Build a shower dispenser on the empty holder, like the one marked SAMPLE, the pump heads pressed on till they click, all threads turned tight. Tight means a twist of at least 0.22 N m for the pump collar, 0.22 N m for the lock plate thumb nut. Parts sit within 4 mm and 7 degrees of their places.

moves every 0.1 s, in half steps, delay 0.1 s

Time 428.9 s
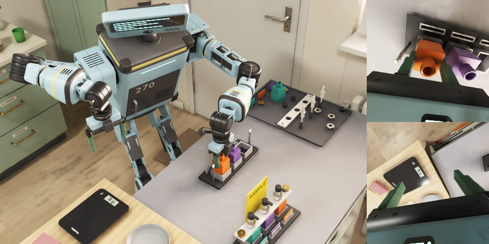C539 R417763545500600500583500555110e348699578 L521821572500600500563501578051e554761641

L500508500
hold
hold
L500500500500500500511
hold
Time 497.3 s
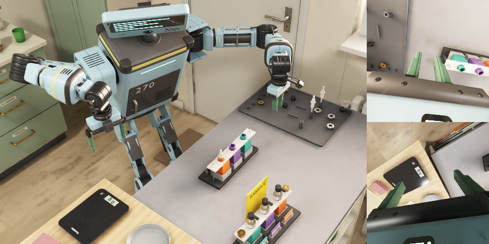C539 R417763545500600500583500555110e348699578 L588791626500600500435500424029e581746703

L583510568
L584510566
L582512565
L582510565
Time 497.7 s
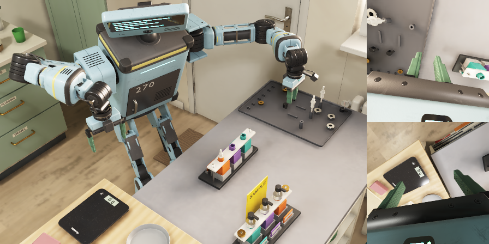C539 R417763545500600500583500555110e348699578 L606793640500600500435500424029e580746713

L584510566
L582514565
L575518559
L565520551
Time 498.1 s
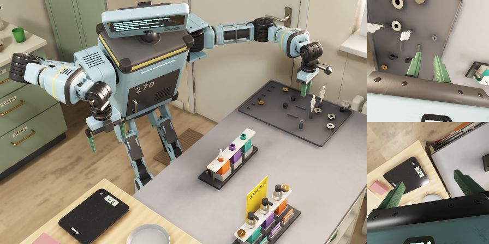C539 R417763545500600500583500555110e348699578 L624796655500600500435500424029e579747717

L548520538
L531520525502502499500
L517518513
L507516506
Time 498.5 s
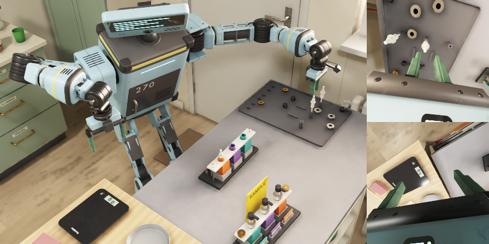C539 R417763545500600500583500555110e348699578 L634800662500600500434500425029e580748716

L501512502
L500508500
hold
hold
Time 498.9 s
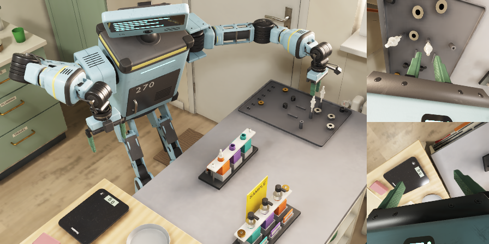C539 R417763545500600500583500555110e348699578 L634803662500600501434501425029e580748716

hold
L500512500
L500524500
L500538500499500502500
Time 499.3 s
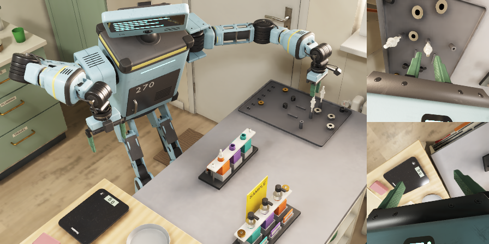C539 R417763545500600500583500555110e348699578 L634805662500600501434501425029e580749716

L500546500e501506496
L500540500
L500528500
L500516500
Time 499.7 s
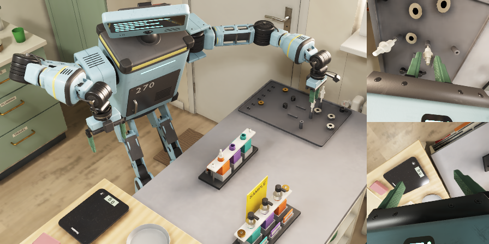C539 R417763545500600500583500555110e348699578 L634813662499600500434500425029e580750716

hold
hold
L500500500500500500472
hold
hold
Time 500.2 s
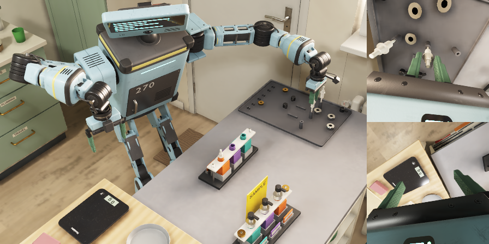C539 R417763545500600500583500555110e348699578 L634814662499600500434500425021e580751715

hold
hold
hold
L500486500
L500470500
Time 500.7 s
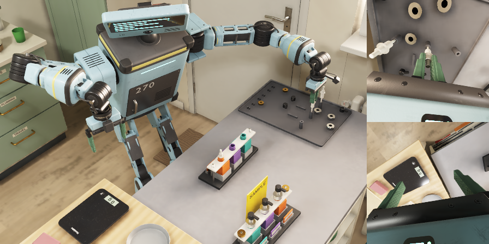C539 R417763545500600500583500555110e348699578 L634814662499600501434500425013e580751715

L500452500
L499440498
L488442491
L472454480
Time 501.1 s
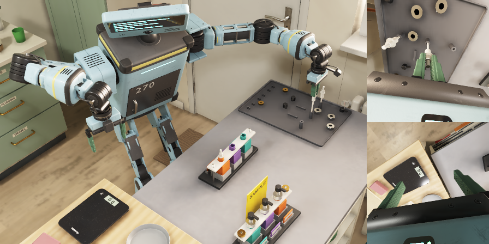C539 R417763545500600500583500555110e348699578 L633802661500600500434500425013e580748716

L450466464500498500500
L431470448
L419474439
L414478436
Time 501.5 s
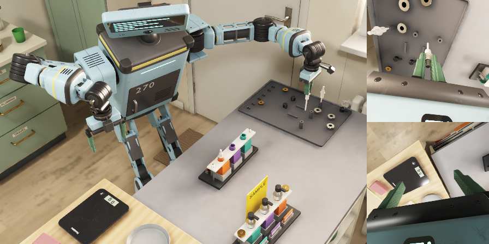C539 R417763545500600500583500555110e348699578 L619795651500600500435500424013e580746717

L412480435e503490480
L412482435
L412482433
L414484436499498502500
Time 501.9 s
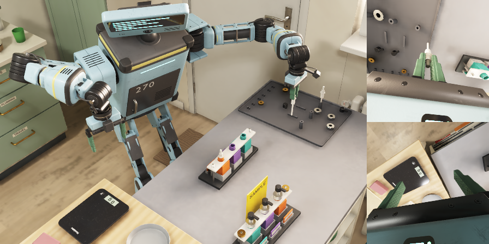C539 R417763545500600500583500555110e348698578 L600791637500600500435500424013e580745711

L414480436
L412482435
L412482435500500500500e501490440
L414482436e499486435
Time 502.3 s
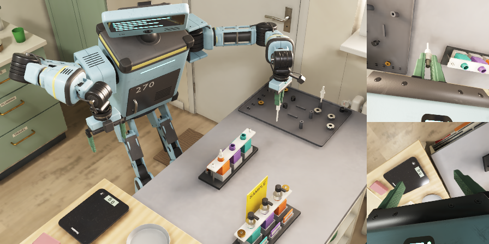C539 R417763545500600500583500555110e348699578 L581787623500600500436500424013e581744699

L414480436
L414482436
L412482435
L412482435500498500500
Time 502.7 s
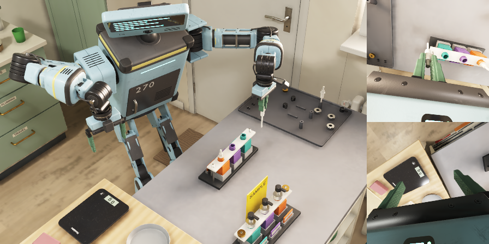C539 R417763545500600500583500555110e348699578 L562783609500600500436500424013e579742682

L414482436
L414484436e470484418
L418488437e467484423
L426496445
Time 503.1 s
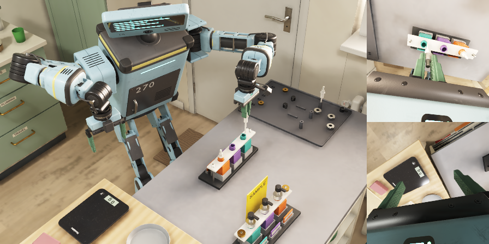C539 R417763545500600500583500555110e348699578 L543779595500600500436501423013e573739664

L443504458
L462510471
L479514484498498501500
L489514493
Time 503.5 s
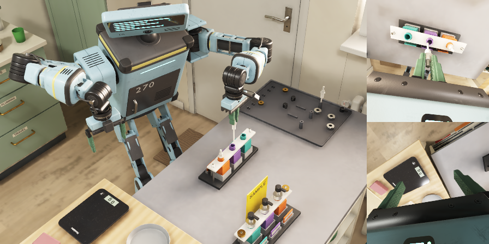C539 R417763545500600500583500555110e348699578 L534781588500600500437500422013e568740656

L497512497
L500508500
L500504500
hold
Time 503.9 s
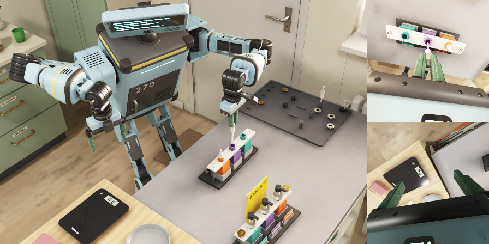C539 R417763545500600500583500555110e348699578 L533783588500600500437500422013e568741656

hold
L500512500
L500526500
L500544500498500499500
L500556500
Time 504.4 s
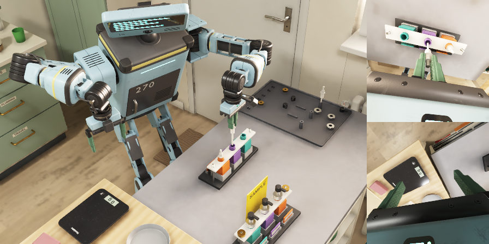C539 R417763545500600500583500555110e348699578 L533787588500600499437499422013e568743656

L501562502
L500558500
L500542500
L500530500
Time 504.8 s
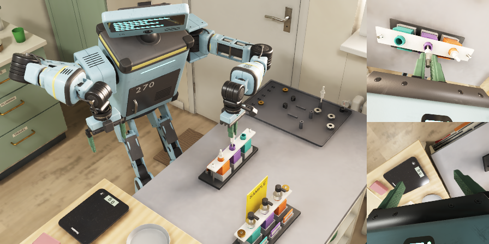C539 R417763545500600500583500555110e348699578 L533799588500600499437499422013e568749657

L500524500
L500524500
L500528500
L500532500
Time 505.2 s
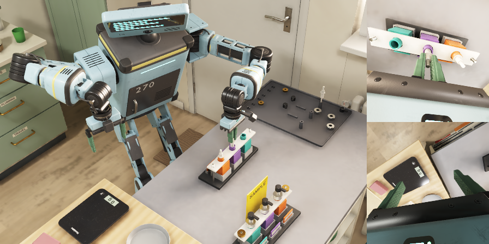C539 R417763545500600500583500555110e348699578 L533805588500600499437499422013e568752657

L500528500
L500518500
L500510500
hold
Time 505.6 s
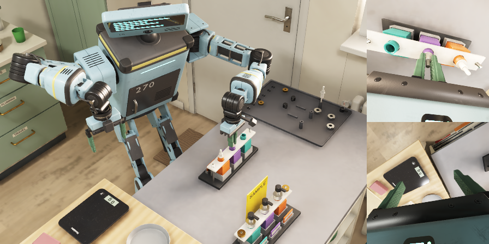C539 R417763545500600500583500555110e348699578 L533809588500600499437499422013e568754657

hold
hold
L500504500500500500515
L500500500
hold
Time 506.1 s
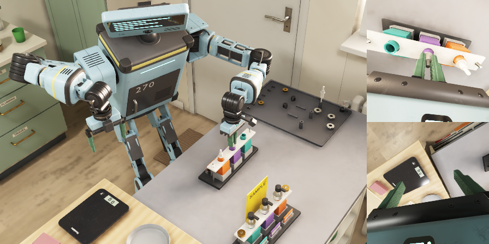C539 R417763545500600500583500555110e348699578 L533810588500600499437499422025e568754657

hold
hold
hold
hold
L500486500
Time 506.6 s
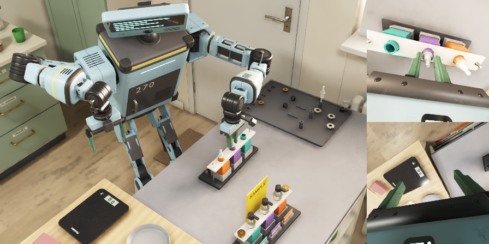C539 R417763545500600500583500555110e348699578 L533809588500600499437499422028e568754657

L500470500
L503448503e504466501
L507430506
L519422513
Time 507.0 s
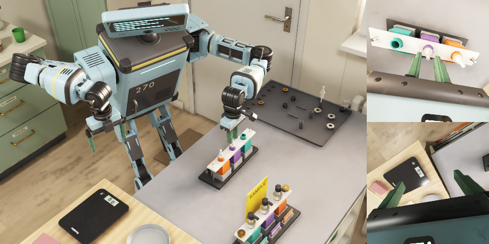C539 R417763545500600500583500555110e348699578 L534801588500600498437499422028e569750657

L535428526502502501503
L553444543
L568460555
L581480563
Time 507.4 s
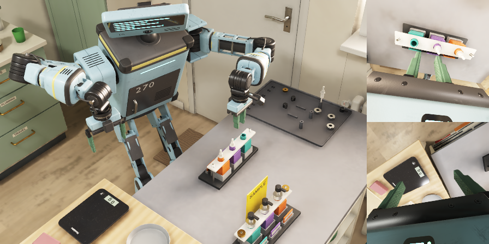C539 R417763545500600500583500555110e348699578 L545786597500600499436499423031e574743668

L583498568
L583508568
L584510566
L584510566501502498500
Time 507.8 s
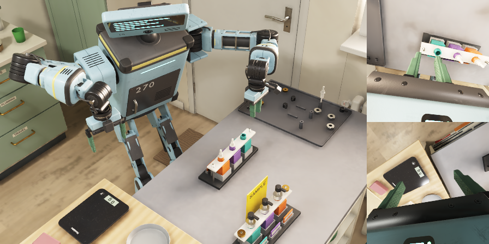C539 R417763545500600500583500555110e348699578 L563787611500600499436499423031e580744686

L585510568e508498577
L585510568
L583508568
L583508568
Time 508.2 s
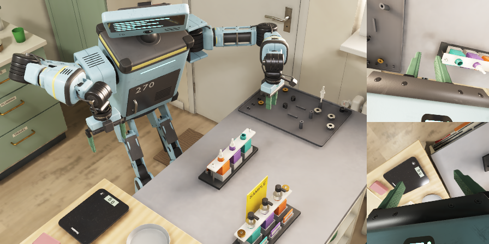C539 R417763545500600500583500555110e348699578 L582789626500600499436499424031e581744703

L586510566502500501500
L586512566
L583510568
L583510568
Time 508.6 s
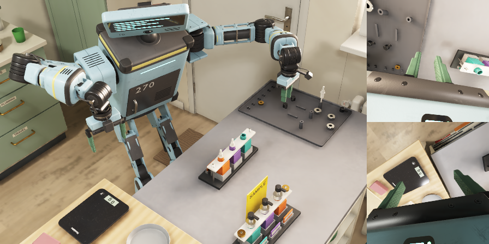C539 R417763545500600500583500555110e348699578 L598791639500600500435500424031e580745712

L584510566501502498500
L584510566
L583510568
L585510568
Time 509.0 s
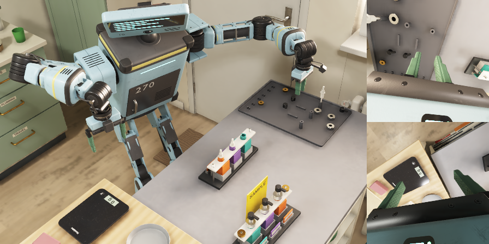C539 R417763545500600500583500555110e348699578 L619793656500600500435500424031e579746721

L584508566e498496506
L584510566e501492498
L584512566
L577516562
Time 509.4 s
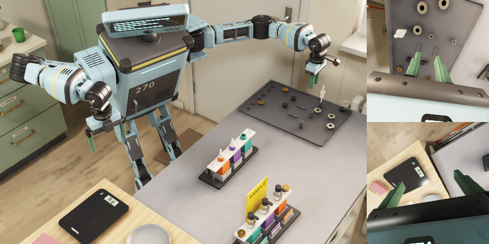C539 R417763545500600500583500555110e348699578 L637795670500600500435500424031e579745720

L567520553502502499500
L552522539
L533522523
L517518513
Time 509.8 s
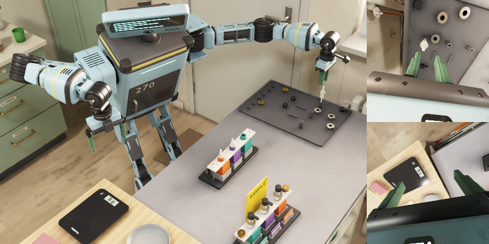C539 R417763545500600500583500555110e348699578 L648800680500600501434500425031e580747714

L509516506
L504512501
L502508499
L501504498
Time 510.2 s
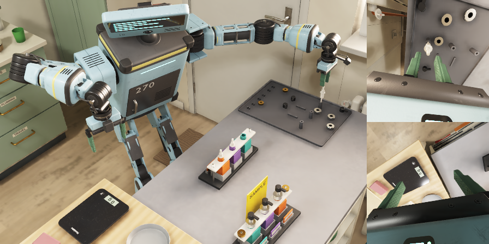C539 R417763545500600500583500555110e348699578 L650803680500600501434501425031e580747713

hold
hold
hold
L498510499
L498524501498500501500
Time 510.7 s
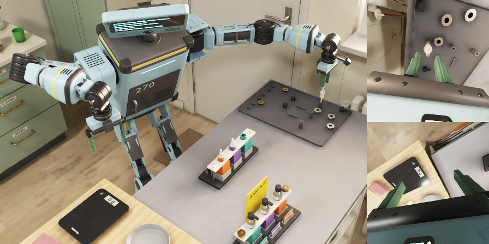C539 R417763545500600500583500555110e348699578 L650803680500600501434501425031e580748713

L499538502
L500546500
L501540498
L500530500
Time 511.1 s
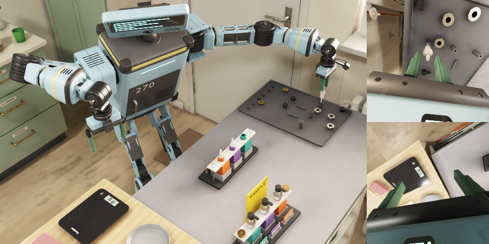C539 R417763545500600500583500555110e348699578 L649811680500600500434500425031e580751713

L500516500
hold
hold
L499500502500500500469
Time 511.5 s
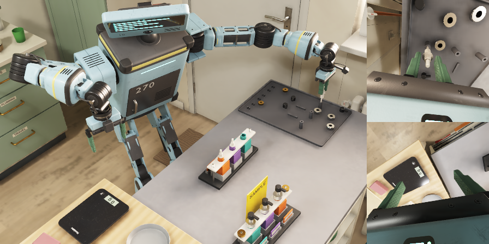C539 R417763545500600500583500555110e348699578 L649814680500600500434500425031e580752713

hold
L500500500
hold
hold
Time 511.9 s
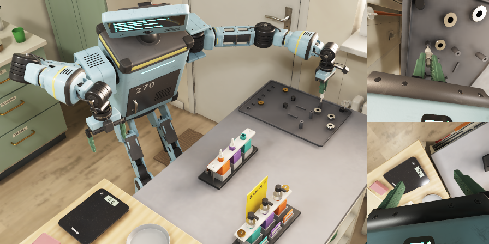C539 R417763545500600500583500555110e348699578 L649814680500600500434500425013e580752713

hold
L500486500
L500470500
L500452500
L497438497
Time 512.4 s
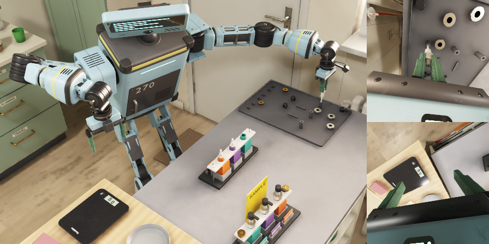C539 R417763545500600500583500555110e348699578 L649810680500600500434500425013e580750714

L486442490
L471454478
L448464461
L428470445
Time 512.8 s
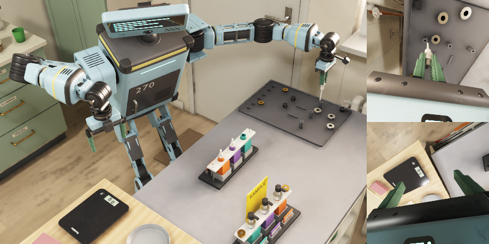C539 R417763545500600500583500555110e348699578 L646799678500600500434500425013e580747717

L415476438
L412480435499498502500
L410482433
L410482433e501492498
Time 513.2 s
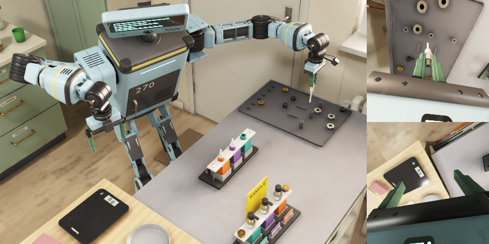C539 R417763545500600500583500555110e348699578 L627793664501600500435500424013e578746723

L410482433e503492488
L411482431e506494479
L410484433499498502500
L410482433
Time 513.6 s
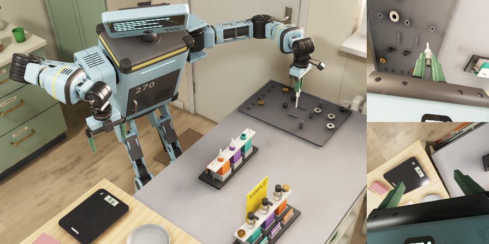C539 R417763545500600500583500555110e348699578 L607789649500600500435500424013e579744719

L410482433
L410482433
L412482433
L412482433e506490439
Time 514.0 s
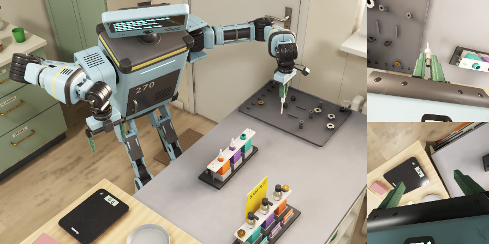C539 R417763545500600500583500555110e348699578 L588785635500600500436500424013e581744708

L412482435e503486435
L412482435500498500500e500488430
L410484433e496488422
L412486433
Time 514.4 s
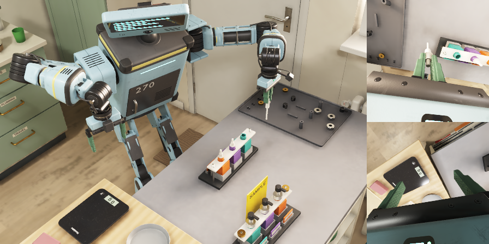C539 R417763545500600500583500555110e348699578 L568781620500600500436500423013e581741692

L416488436
L422494442
L442502455
L460510471
